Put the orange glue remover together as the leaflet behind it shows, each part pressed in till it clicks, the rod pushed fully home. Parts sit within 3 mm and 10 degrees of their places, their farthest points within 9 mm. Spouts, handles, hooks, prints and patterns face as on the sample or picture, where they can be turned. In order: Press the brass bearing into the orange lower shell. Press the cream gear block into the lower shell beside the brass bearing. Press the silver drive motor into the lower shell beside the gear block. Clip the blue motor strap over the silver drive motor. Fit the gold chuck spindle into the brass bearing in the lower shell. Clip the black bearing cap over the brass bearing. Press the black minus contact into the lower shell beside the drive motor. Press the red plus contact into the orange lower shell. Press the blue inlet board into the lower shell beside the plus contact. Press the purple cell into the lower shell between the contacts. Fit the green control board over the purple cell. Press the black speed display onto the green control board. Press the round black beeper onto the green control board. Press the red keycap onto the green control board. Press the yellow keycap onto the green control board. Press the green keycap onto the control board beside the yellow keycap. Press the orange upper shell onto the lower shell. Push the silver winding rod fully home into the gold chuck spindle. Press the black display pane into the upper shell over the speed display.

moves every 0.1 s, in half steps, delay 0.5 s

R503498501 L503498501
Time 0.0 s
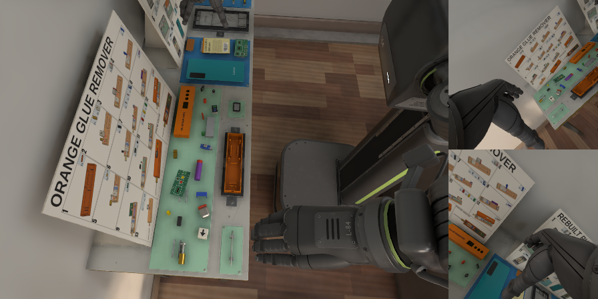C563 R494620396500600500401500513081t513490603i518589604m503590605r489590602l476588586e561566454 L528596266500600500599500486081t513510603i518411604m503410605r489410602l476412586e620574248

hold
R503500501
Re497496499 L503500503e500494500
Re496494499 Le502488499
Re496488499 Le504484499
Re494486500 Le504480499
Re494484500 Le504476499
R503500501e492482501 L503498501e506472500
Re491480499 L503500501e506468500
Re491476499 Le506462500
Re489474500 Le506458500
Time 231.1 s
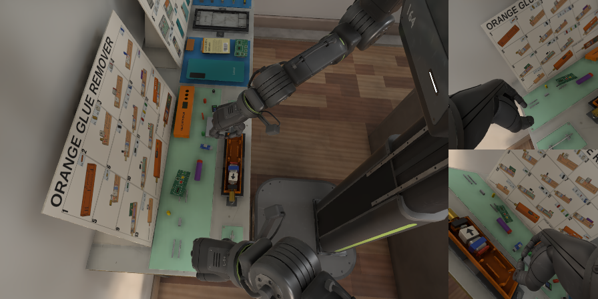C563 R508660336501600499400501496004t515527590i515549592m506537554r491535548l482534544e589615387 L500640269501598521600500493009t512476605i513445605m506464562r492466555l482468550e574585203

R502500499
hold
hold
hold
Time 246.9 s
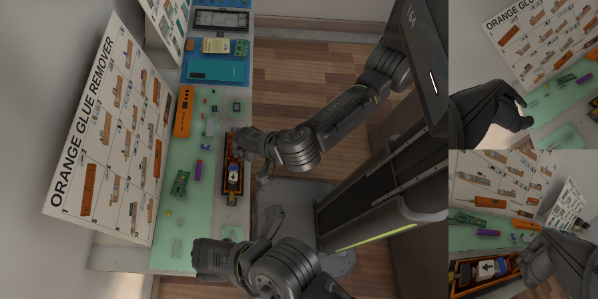C563 R513661327479598500435486574000t518537567i514540604m505537562r492534556l481532550e597615358 L500640269501598521600500493009t512476605i513445605m506464562r492466555l482468550e574585203

R502500499495456491500
R502500499497454491500
R499498498497454491500e484502558
R500500500497452491500
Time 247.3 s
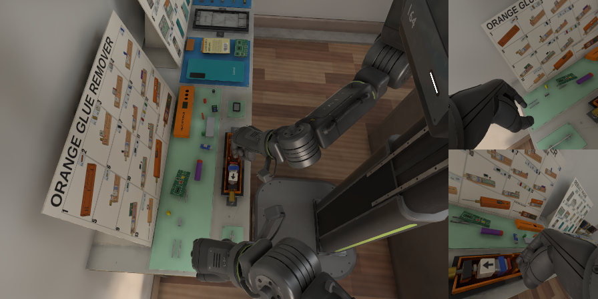C563 R513661326481598497427488567000t518537567i514540604m505537562r492534556l481532550e596615363 L500640269501598521600500493009t512476605i513445605m506464562r492466555l482468550e574585203

R498500501497454491500
R500500500499454490500
R500500500499460492500
R500502500500468494500
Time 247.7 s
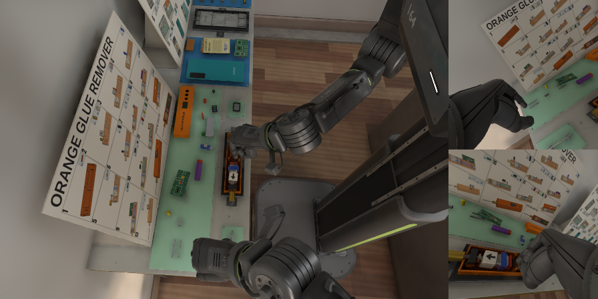C563 R513661326488599491412493548000t518537567i514540604m505537562r492534556l481532550e595616371 L500640269501598521600500493009t512476605i513445605m506464562r492466555l482468550e574585203

R500502500499478496500
R501502502
hold
hold
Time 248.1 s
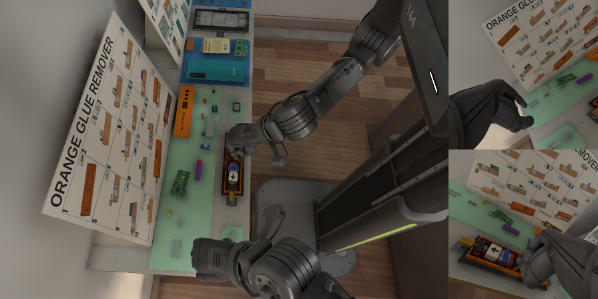C563 R513662325494599488404498528000t518537567i514540604m505537562r492534556l481532550e593616378 L499640269501598521600500493009t512476605i513445605m506464562r492466555l482468550e574585203

hold
R503502501
hold
R503504501
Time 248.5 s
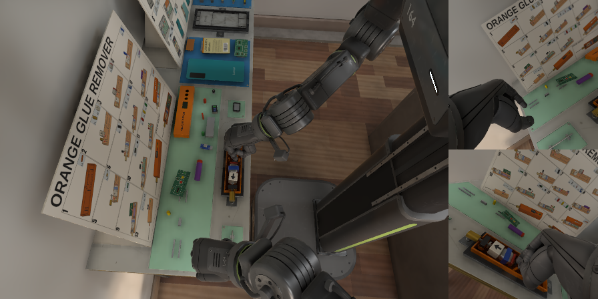C563 R513662325498599488401500516000t518537567i514540604m505537562r492534556l481532550e590615382 L499640269501598521600500493009t512476605i513445605m506464562r492466555l482468550e574585203

R503506501
R501506502
hold
R499502503i500500501
R499502503
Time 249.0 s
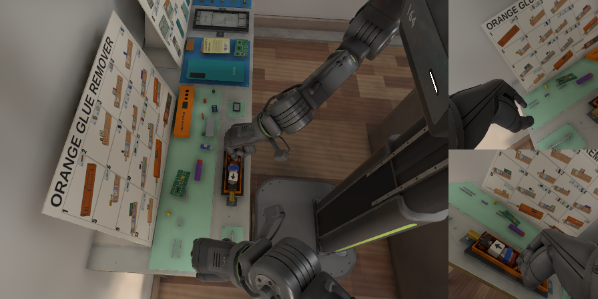C563 R513663325498599488401500516000t518537567i514540604m505537562r492534556l481532550e590615382 L499640269501598521600500493009t512476605i513445605m506464562r492466555l482468550e574585203

R496502501502500499500i500502501
hold
hold
R499500503i499504501
Ri499505502
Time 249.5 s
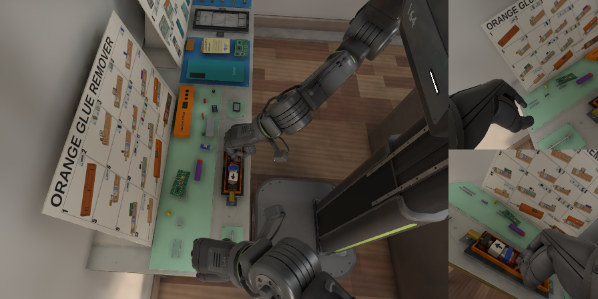C563 R513663325498599488401500516000t518537567i515539604m505537562r492534556l481532550e590615382 L500640269501598521600500493009t512476605i513445605m506464562r492466555l482468550e574585203

R499502503
Ri499505502
R501502502
hold
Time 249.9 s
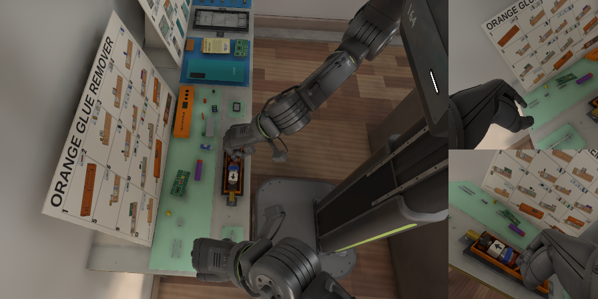C563 R512663325498599488401500516000t518537567i515537604m505537562r492534556l481532550e589616382 L500640269501598521600500493009t512476605i513445605m506464562r492466555l482468550e574585203

hold
Ri499505502
hold
Ri499506502
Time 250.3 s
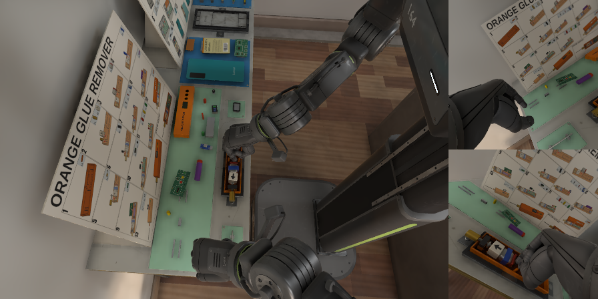C563 R512663325498599488401500516000t518537567i515539604m505537562r492534556l481532550e589616382 L500640269501598521600500493009t512476605i513445605m506464562r492466555l482468550e574585203

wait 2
R501502502
R501500502
R501496502
R501492504
R501490504
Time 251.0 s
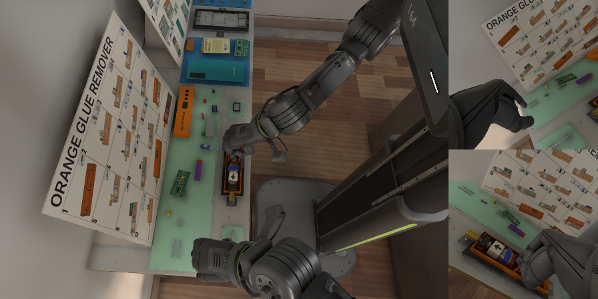C563 R512663325498599488401500516000t518537567i514540605m505537562r492534556l481532550e589616382 L500639269501598521600500493009t512476605i513445605m506464562r492466555l482468550e574585203

Ri500499500
Ri500497499
Ri501496499
hold
hold
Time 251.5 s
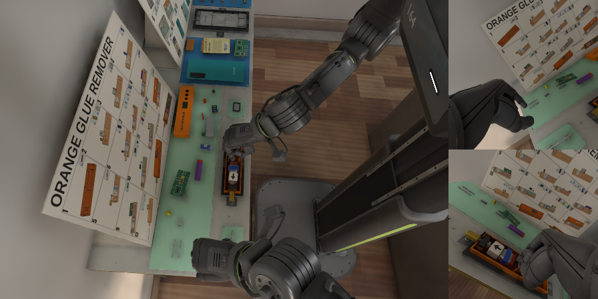C563 R512662325498599488401500516000t518537567i514544606m505537562r492534556l481532550e589616382 L499640269501598521600500493009t512476605i513445605m506464562r492466555l482468550e574585203

hold
hold
hold
R501500502
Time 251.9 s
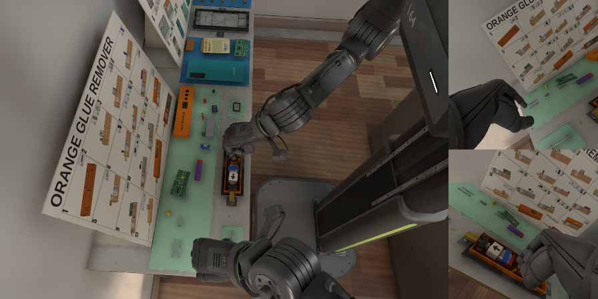C563 R512662325498599488401500516000t518537567i514541605m505537562r492534556l481532550e589616382 L500640269501598521600500493009t512476605i513445605m506464562r492466555l482468550e574585203

R500502500
R498504501
R498508501
R499508503
R501506502
R503504501
hold
R505504502
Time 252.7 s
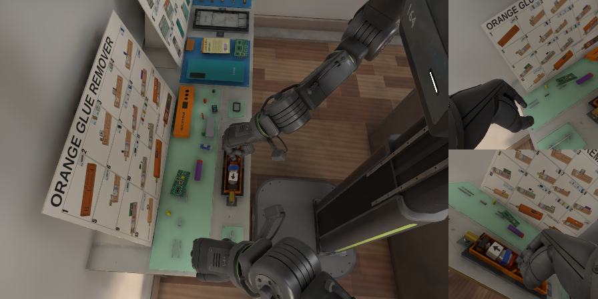C563 R512662325498599489401500516000t518537567i515540605m505537562r492534556l481532550e589616382 L499640269501598521600500493009t512476605i513445605m506464562r492466555l482468550e574585203

hold
Ri499500500
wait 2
Ri499501500
hold
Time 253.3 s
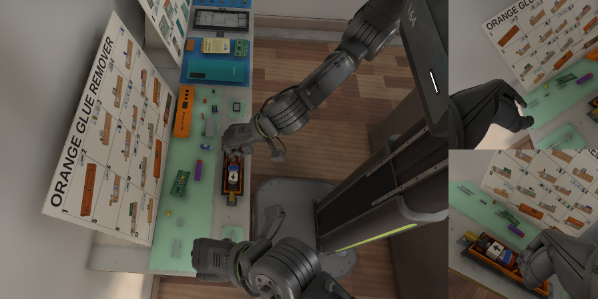C563 R512663325498599488401500516000t518537567i515540605m505537562r492534556l481532550e589616382 L500640269501598521600500493009t512476605i513445605m506464562r492466555l482468550e574585203

R503502501
hold
Ri499503501
hold
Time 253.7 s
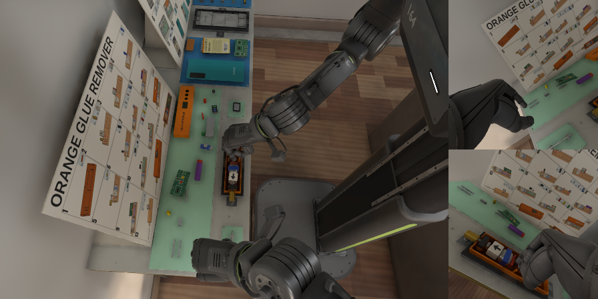C563 R512663325498599488401500516000t518537567i515539604m505537562r492534556l481532550e589616382 L500640269501598521600500493009t512476605i513445605m506464562r492466555l482468550e574585203

hold
Ri499504501
hold
Ri499504501
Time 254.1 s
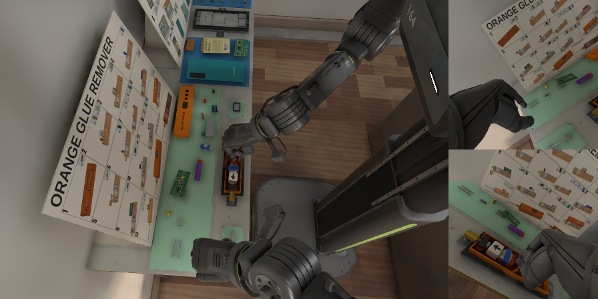C563 R512663325498599488401500516000t518537567i515538604m505537562r492534556l481532550e589616382 L500640269501598521600500493009t512476605i513445605m506464562r492466555l482468550e574585203

R505504502
hold
R505508502i499505501
R504510501i499504501
R505512502i499504501
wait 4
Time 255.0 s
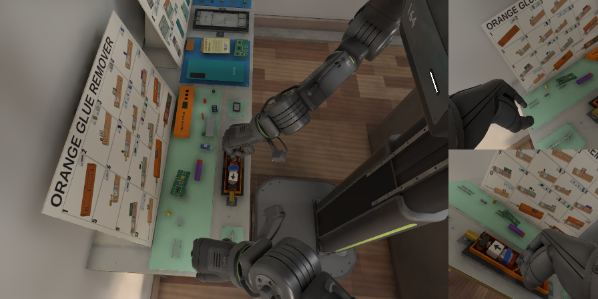C563 R512663325498599488401500516000t518537567i515539604m505537562r492534556l481532550e589616382 L500640269501598521600500493009t512476605i513445605m506464562r492466555l482468550e574585203

R503508503i498507502
R503500503i498508502
R503488503
R503474503
R501462502i498507502e496500506
R503464501i500501500
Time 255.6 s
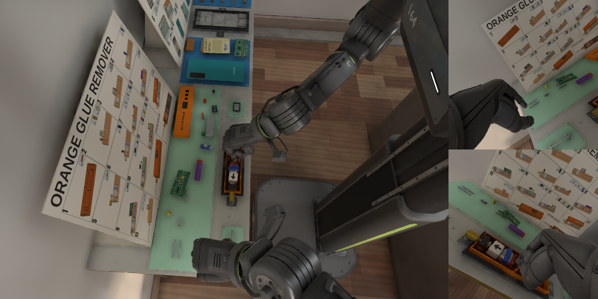C563 R512663325497599488401499516000t518537568i515538604m505537562r492534556l481532550e589616382 L500640269501598521600500493009t512476605i513445605m506464562r492466555l482468550e574585203

R503472501i500498499
hold
hold
Ri500499500
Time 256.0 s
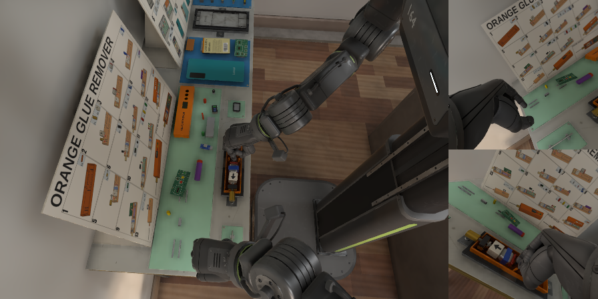C563 R512661325498599488401500516000t518537567i514542605m505537562r492534556l481532550e590616382 L499640269501598521600500493009t512476605i513445605m506464562r492466555l482468550e574585203

hold
hold
Rt500500502i500502501
Rt499499514i498514503
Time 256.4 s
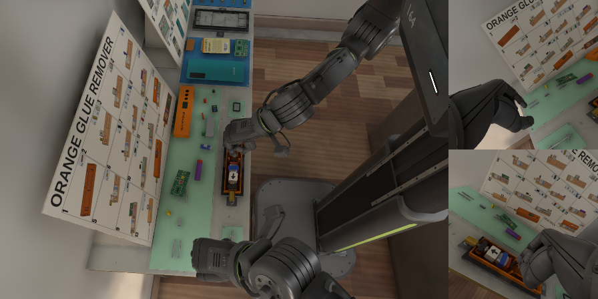C563 R512657325498599488401500516000t518537567i514541605m505537562r492534556l481532550e589616383 L500639269501598521600500493009t512476605i513445605m506464562r492466555l482468550e574585203

Rt497484532i498531503
Rt495461534i498541499
Rt496457521i500536496l501500500
Rt498467506
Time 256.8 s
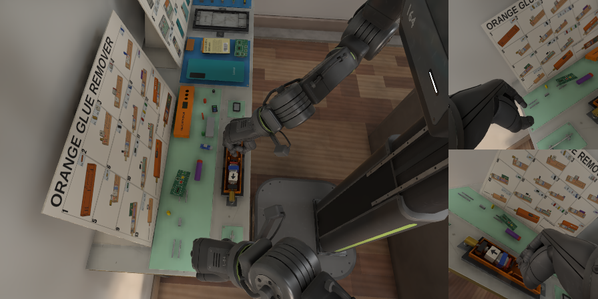C563 R512657325498599488401500516000t518537567i514540605m505537562r492534556l481532550e589616383 L499640269501598521600500493009t512476605i513445605m506464562r492466555l482468550e574585203

Rt499484498
hold
hold
hold
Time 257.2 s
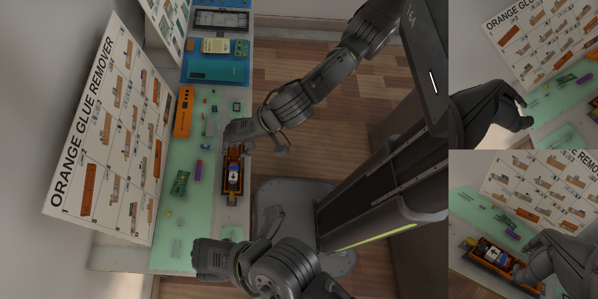C563 R512657325498599488401500516029t514514603i512574608m505537562r492534556l481532550e589616383 L499640269501598521600500493009t512476605i513445605m506464562r492466555l482468550e574585203

hold
hold
R501500504t500508500i500495501
R499500509500498500500t501512497i500490498
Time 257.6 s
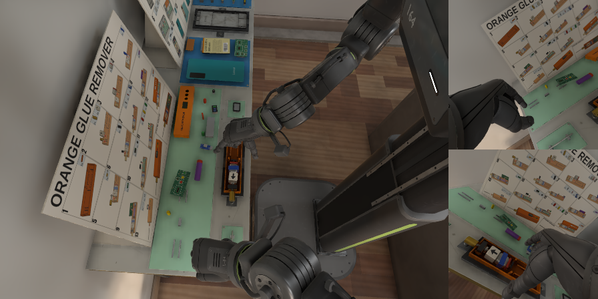C563 R512657325498599488401500516060t513490603i513588604m505537562r492534556l482532550e589616383 L499640269501598521600500493009t512476605i513445605m506464562r492466555l482468550e574585203

R488502525502494499500t500515491i500488493
R476506547502490499500t500513488i500490489
R459510576506486500500t500511490i500491488
R448514599508482499500t501511495i501490493
R439516617511478500500t501510498i501490497e455470594
R433518625511476500500t501511499i501491499
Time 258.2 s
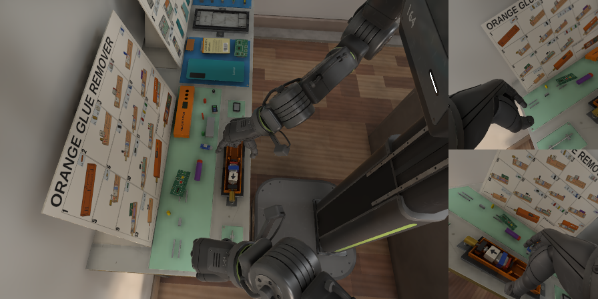C563 R512657326498599488401500515046t513499602i513579605m505537562r492534556l482533550e589616383 L500640269501598521600500493009t512476605i513445605m506464562r492466555l482468550e574585203

R432516627509474501500t501509500i501488500
R433516623509476501500i501495500
R443512609509478501500i500495500
R453510590507484502500t500499500
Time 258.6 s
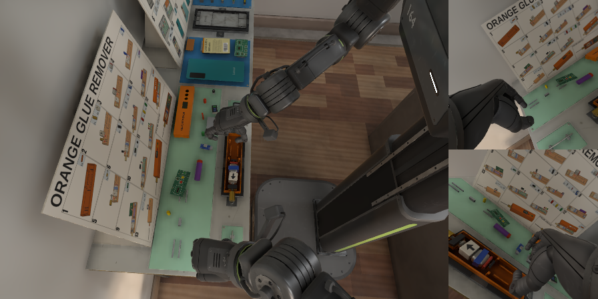C563 R505660339500600493400500506022t514516591i514565592m505537562r492534556l482533550e584613394 L499640269501598521600500493009t512476605i513445605m506464562r492466555l482468550e574585203

R469506562505488502500t499496499i500495499m500500499r500500498l500500499
R483504536t499498500i500498500m500500501r499500500
Rt500501500m500500501
Rt500503499i500498499m500500499r500500499
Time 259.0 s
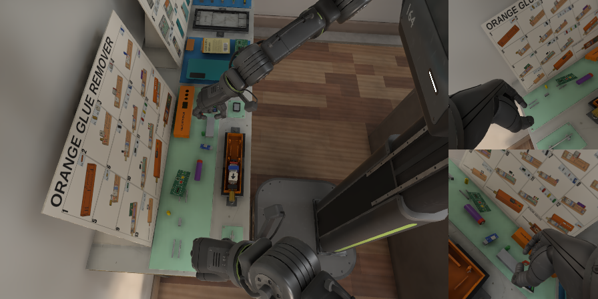C563 R496662356500600497400500494009t515524591i515556592m505537562r492534556l482533550e578608405 L499640269501598521600500493009t512476605i513445605m506464562r492466555l482468550e574585203

Rt500502500i500499500m500501500r501500500
Rt500501499i500498499
Rt501503499i501497499m500500499r500500499l500501499
Rt501500500i500500499m500500501r499500500l500500501
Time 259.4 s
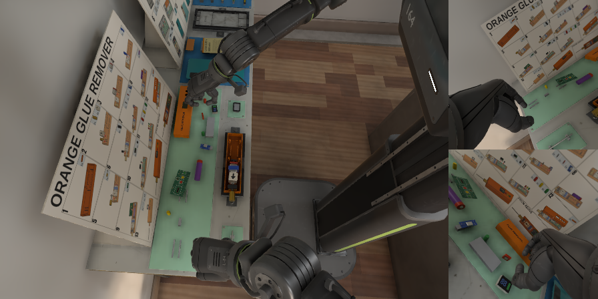C563 R490663366500600500401500487010t514522591i515553592m505536562r491534555l482533550e574604412 L499639269501598521600500493009t512476605i513445605m506464562r492466555l482468550e574585203

Rt500501501i499502501
Ri499502501m500500501r500500501
R502498499
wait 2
R502498499
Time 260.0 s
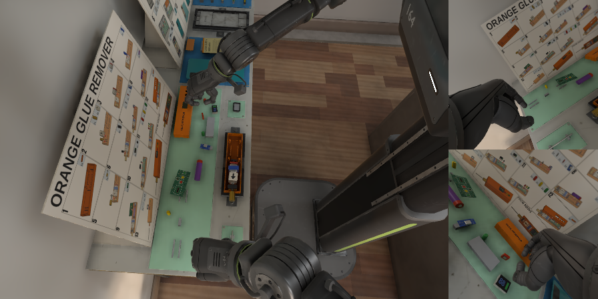C563 R490663366500600500401500487005t515526590i515550591m505537561r492534554l482533549e574604412 L499640269501598521600500493009t512476605i513445605m506464562r492466555l482468550e574585203

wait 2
R502500499
R503500497
R502502495
R503504490
R502504489
R504504486
R504504486499502498500
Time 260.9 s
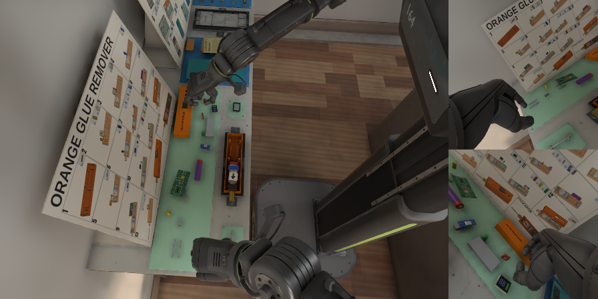C563 R490663366500600500401500487006t514526591i515552592m505537563r492534555l482532550e574604412 L500640269501598521600500493009t512476605i513445605m506464562r492466555l482468550e574585203

R504506486
R504508488
R503510490
R503510490
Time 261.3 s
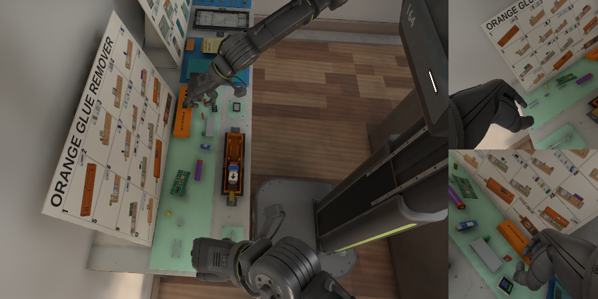C563 R490664364500600500401500487006t514526591i515552592m505537563r492534555l482532550e574604410 L500640269501598521600500493009t512476605i513445605m506464562r492466555l482468550e574585203

R503512490
R503512490
R502514495
R504514499
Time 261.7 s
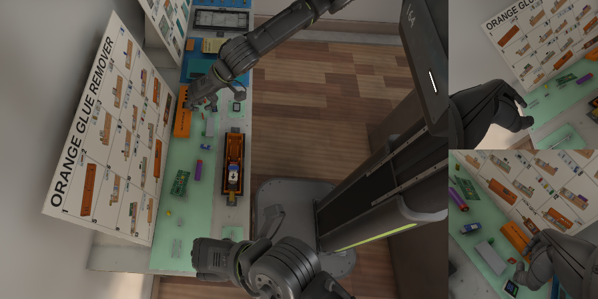C563 R490665362500600500401500488006t514526591i515552592m505537563r492534555l482532550e573605409 L500640269501598521600500493009t512476605i513445605m506464562r492466555l482468550e574585203

R503512501
R503508501
R502506499
hold
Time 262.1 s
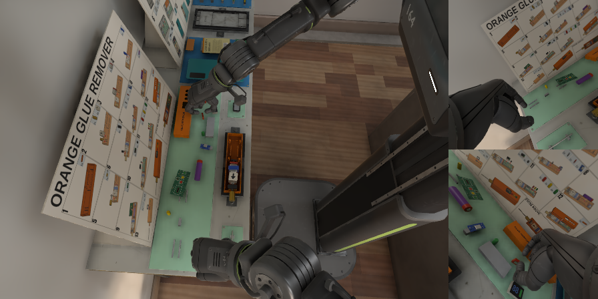C563 R491667361500600500401500488006t514526591i515552592m505537563r492534555l482532550e573606407 L500640269501598521600500493009t512476605i513445605m506464562r492466555l482468550e574585203

hold
hold
hold
Rt500506500i500495500
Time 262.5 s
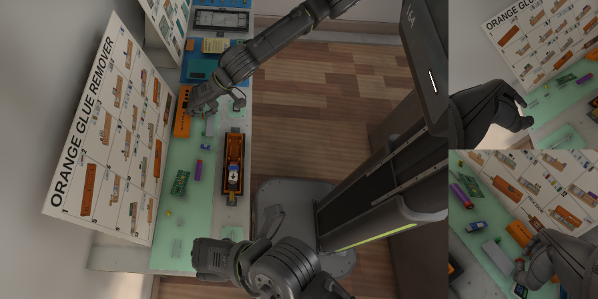C563 R491669360500600500401500488006t514526591i515552592m505537563r492534555l482532550e574607406 L500640269501598521600500493009t512476605i513445605m506464562r492466555l482468550e574585203

hold
Ri500495500
Rt500503500i501495500
Rt500502500i501495500
Rt500503499i501495499
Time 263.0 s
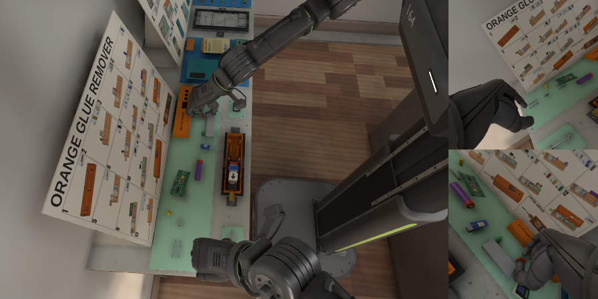C563 R491669360500600500401500488006t514526591i515552592m505537563r492534555l482532550e574607406 L499640269501598521600500493009t512476605i513445605m506464562r492466555l482468550e574585203

Rt500501498i500498498l500500499
Rt501503497i501497497m500500497r500500498l501500498
hold
Rt501505498i501496498r500500497l501500498
